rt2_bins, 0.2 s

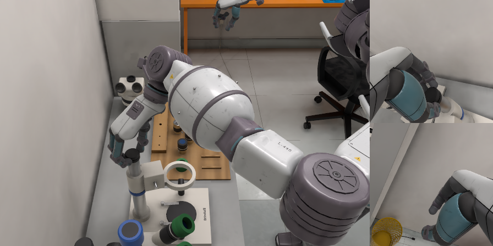R 439 -600 1053, 18 -3 -98, 97 -17 18, 15, tips 22 33 154, 23 83 155, 9 55 93. L 750 243 1172, 2 2 -100, -71 -71 -3, 29, tips 21 -34 152, 34 -83 154, 9 -84 154. Base. Camera 618 868 1893, 0 -71 -70, -100 1 0

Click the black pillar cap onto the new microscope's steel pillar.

0 128 128 128 128 128 128 223 128 128 128 128 128 128 128 128 128 128 128 130 128 128 128 225 128 128 128 128 128 128 128 128 128 128 128 128
